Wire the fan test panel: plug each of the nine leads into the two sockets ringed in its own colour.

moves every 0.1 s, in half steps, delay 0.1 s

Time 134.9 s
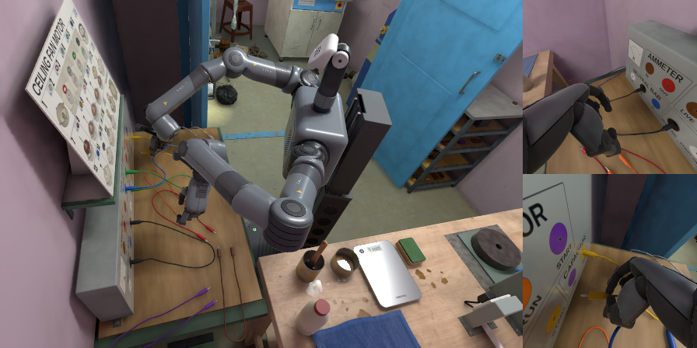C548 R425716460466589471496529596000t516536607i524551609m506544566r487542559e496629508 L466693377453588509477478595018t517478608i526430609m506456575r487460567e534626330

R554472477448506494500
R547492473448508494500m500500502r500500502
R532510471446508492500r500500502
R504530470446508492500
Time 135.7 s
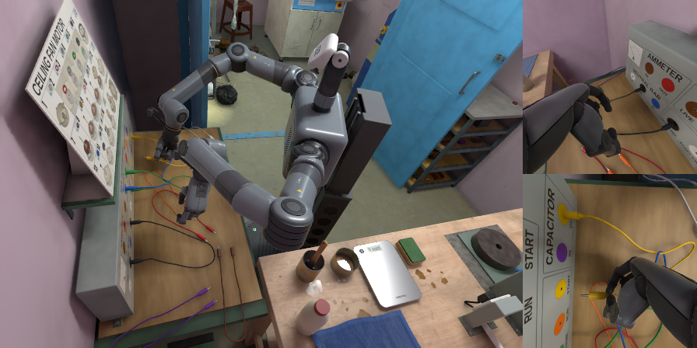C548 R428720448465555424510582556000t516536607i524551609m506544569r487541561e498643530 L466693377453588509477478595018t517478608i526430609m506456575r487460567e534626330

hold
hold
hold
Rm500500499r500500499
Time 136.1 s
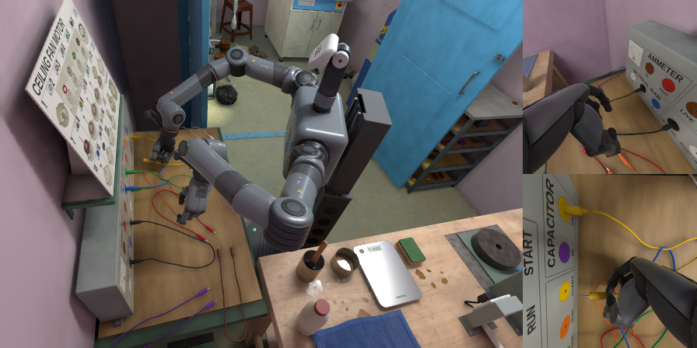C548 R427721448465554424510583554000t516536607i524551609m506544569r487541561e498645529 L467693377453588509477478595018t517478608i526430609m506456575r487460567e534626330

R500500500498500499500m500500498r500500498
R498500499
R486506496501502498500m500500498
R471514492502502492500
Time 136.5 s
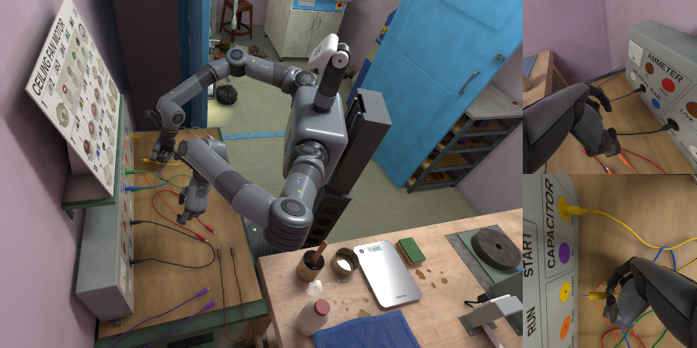C548 R425722447465554424511583554000t516536607i524551609m506544567r487541560e498646528 L467693377453588509477478595018t517478608i526430609m506456575r487460567e534626330

R467512491503502490500
R469504492502502492500
R479500494501502496500
R488500497
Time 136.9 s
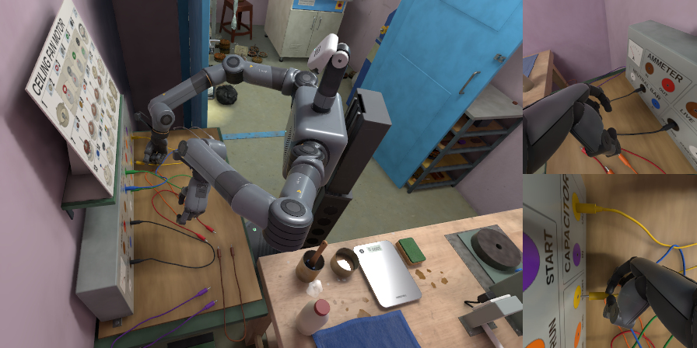C548 R419724446467557425517582555000t516536607i524551609m506544566r487541560e496650521 L466693377453588509477478595018t517478608i526430609m506456575r487460567e534626330

R494498498
hold
R498494501
R497488503
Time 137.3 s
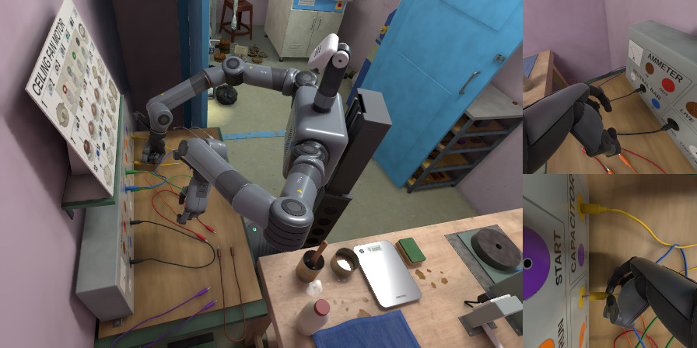C548 R418723446467557425517582555000t516536607i524551609m506544566r487541560e496650520 L467693377453588509477478595018t517478608i526430609m506456575r487460567e534626330

R497484503t502504499
R495482503
R493488502t502505498i500495497r500501499
R494494500t502506498i500494497
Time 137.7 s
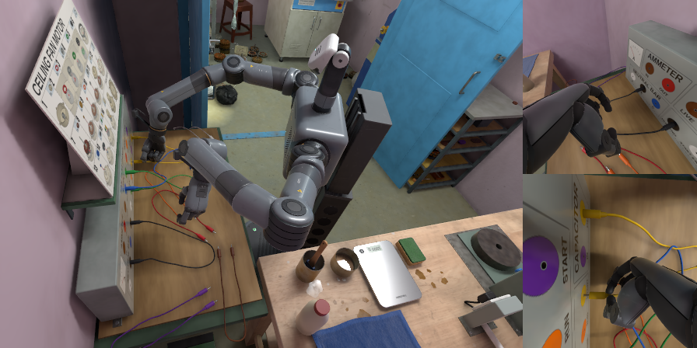C548 R418720446467557425517582555000t516535608i524552609m506544566r487542559e496649521 L467693377453588509477478595018t517478608i526430609m506456575r487460567e534626330

Rt502507497
Ri499493496
Rt502508496i499492495
Rt502509496i499491495m500500499
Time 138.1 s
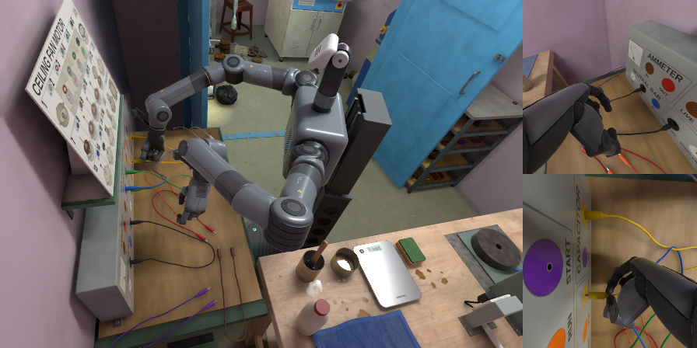C548 R418720446467557425517582555000t516536608i524552609m506544566r487542559e496649521 L467693377453588509477478595018t517478608i526430609m506456575r487460567e534626330

R492498498i499491494r500500499
R485498496t503510495i499490494m500501499
R477498494
R471496492
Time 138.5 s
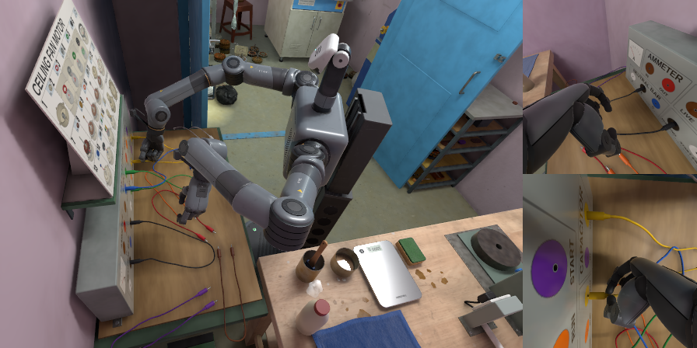C548 R416720446467558425517582555000t516536608i524552609m506545565r487542558e495650518 L467693377453588509477478595018t517478608i526430609m506456575r487460567e534626330

R473496493t503511495m500500498r500500499
R474494495499502502500
hold
R474496495
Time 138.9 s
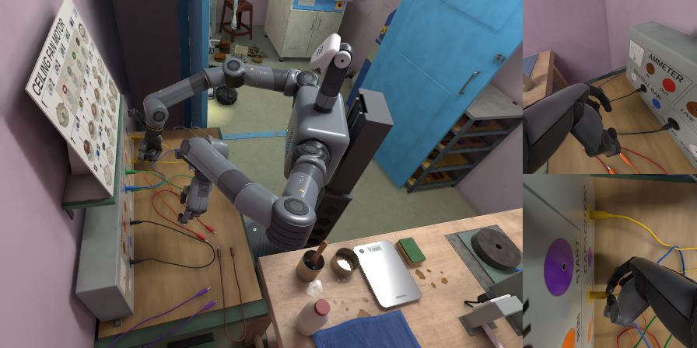C548 R416720446468558425518581556000t516537608i524552609m506545563r487542557e495651517 L468693377453588509478478595018t517478608i526430609m506456575r487460567e534626330

R482496497
R494498498
R496498499
R496498499
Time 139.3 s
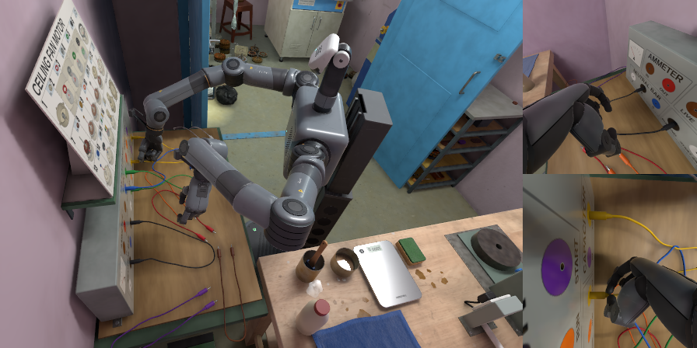C548 R416720446467558425517581555000t516537608i524552609m506545563r486542557e495650518 L467693377453588509477478595018t517478608i526430609m506456575r487460567e534626330

hold
hold
hold
R498500499i499489493 L495474497499510496500
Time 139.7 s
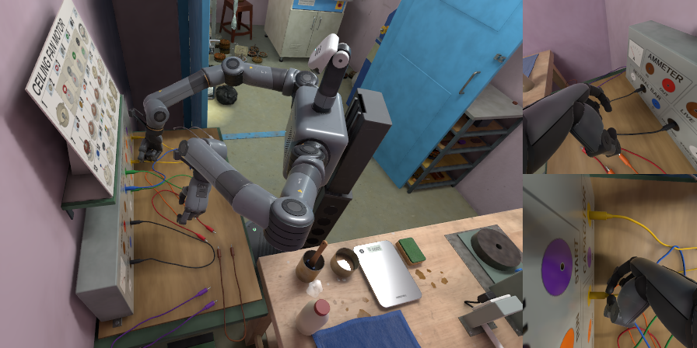C548 R416720446467558425517581555000t516537608i524552609m506545563r486542557e495650518 L467693377453588509477478595018t517478608i526430609m506456575r487460567e534626330

R502500501t503506496i500494495m500500502r500500501 L490446491498518491500
R506500502t502496499i501506499m500500506r500499505 L486422484499522489500
R509498505t502488500i502516500m500499510r500500507 L479408478499522487500
R519494513t501487501i502518501m500499509r500499505 L476400475497522489500
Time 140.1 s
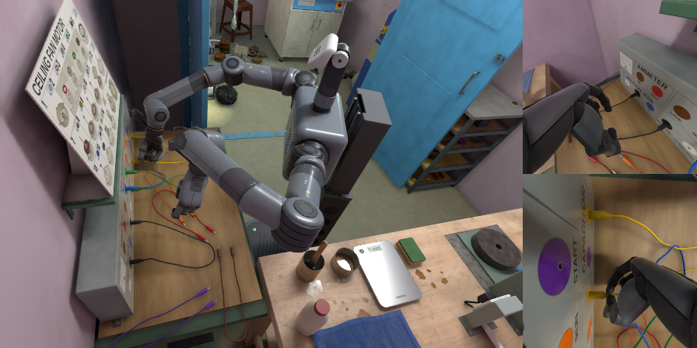C548 R417720446467558425517582555002t517533607i525558608m506544569r487542561e495649520 L464678374462591515490480598018t517478608i526430609m506456575r487460567e540624329

R525488521502498501500t500489502r500499505 L473400476496522491500
R527484522510490501500t500495500 L471402476495522488500
R527480515520482503500i500501500e504458507 L474408474493524488500
R533474507530472506500 L479428478495526488500
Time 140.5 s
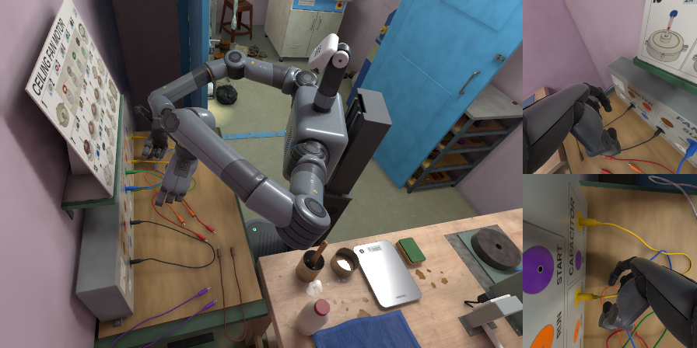C548 R422717450471562428512578562018t517523608i526571609m506544575r487541566e497643525 L458657369473595517505484599018t517478608i526430609m506456575r487460567e540622330

R540468496537464510500 L486452484494522490500
R542466482538462512500 L494476492495514495500
R541468472536462514500 L498492499
R540472457533460515500
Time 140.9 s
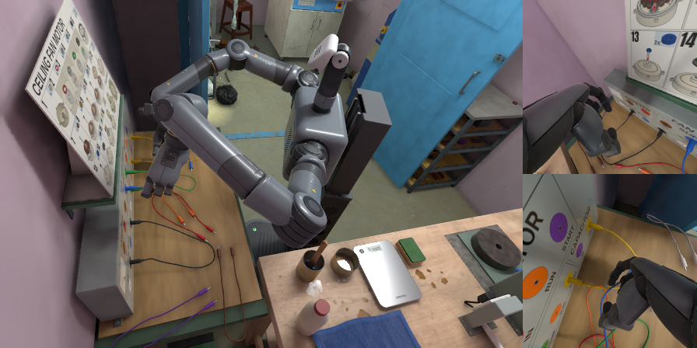C548 R432711448483578440485558580018t517522608i526570609m506544575r487541566e497631520 L457650366480597517516486598018t517478608i526430609m506456575r487460567e539622331

R538474444531458516500
R536476433530458520500
R538480427527458522500
R537486423523456521500
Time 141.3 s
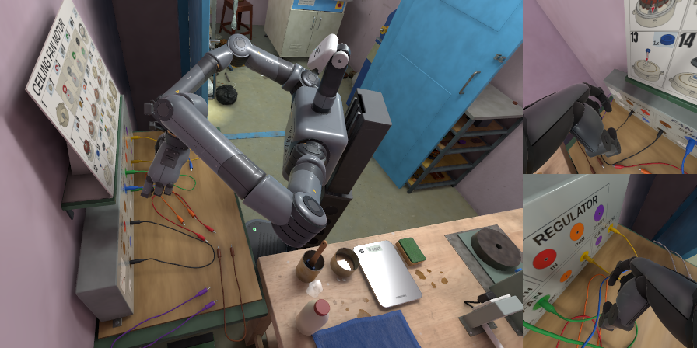C548 R440706435487588454452535581018t517522608i526570609m506544575r487541566e498622508 L457650366480596517516486598018t517478608i526430609m506456575r487460567e539622331

R536490421519454522500
R536496421515454521500
R535502422513452520500
R537512425511450520500
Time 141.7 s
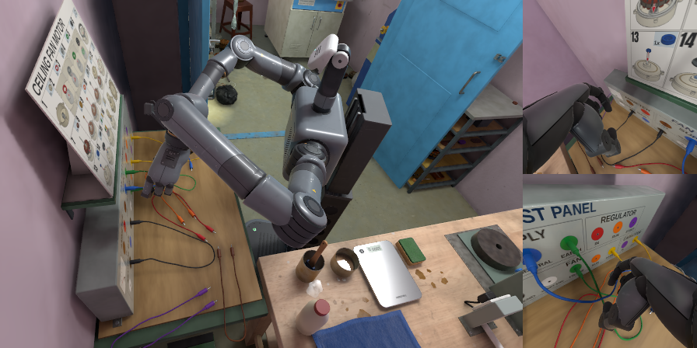C548 R448706418488592462423516561018t517522608i526570609m506544575r487541566e500619496 L457650367480596517516486598018t517478608i526430609m506456575r487460567e539622331

R537518431507450519500e509492459 L500500500
R536524441504448516500
R534530451503446513500
R528538464502448509500
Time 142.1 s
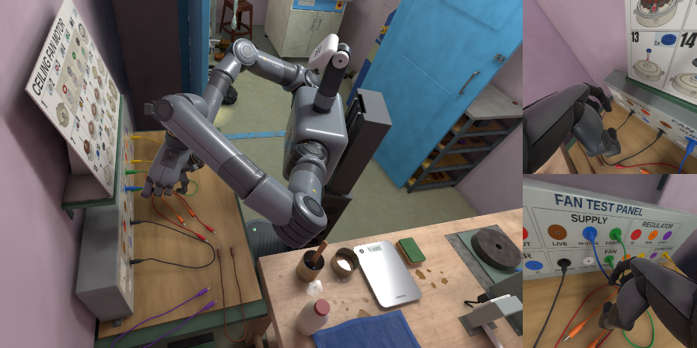C548 R456711405492592462404503527018t517522608i526570609m506544575r487541566e501619489 L457650366480596517516486598018t517478608i526430609m506456575r487460567e539621331

R525542476501448504500
R521544485502446501500
R515544491502446499500
R507538498503456497500
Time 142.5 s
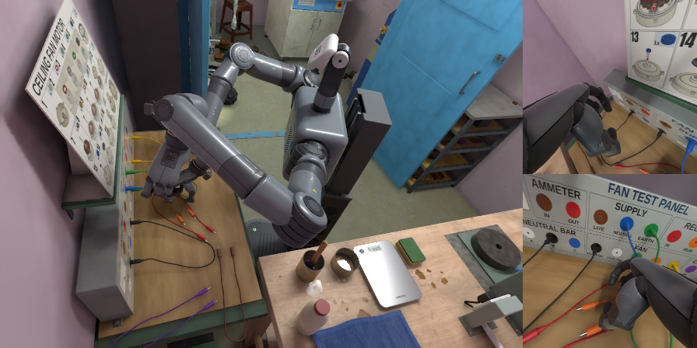C548 R461720401506593463401501487018t517522608i526570609m506544575r487541566e498624492 L457650366480596517516486598018t517478608i526430609m506456575r487460567e539621331

R504528499503468495500
R500514500503482497500
hold
hold
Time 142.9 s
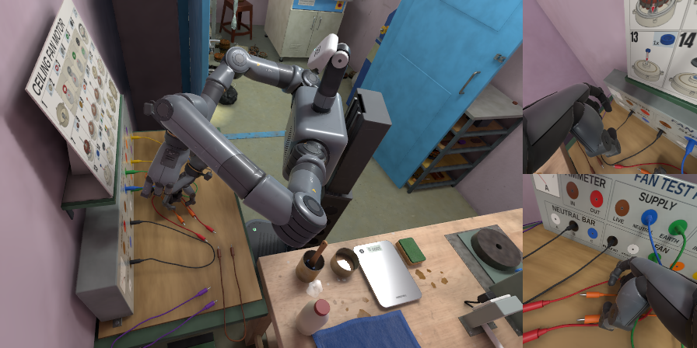C548 R462724401514593467404504472018t517522608i526570609m506544575r487541566e497628494 L457650367480596517516486598018t517478608i526430609m506456575r487460567e539621331

hold
R491518487498496499500t500505500i500495500
R482536474500492500500
R483542479500492500500i500495500
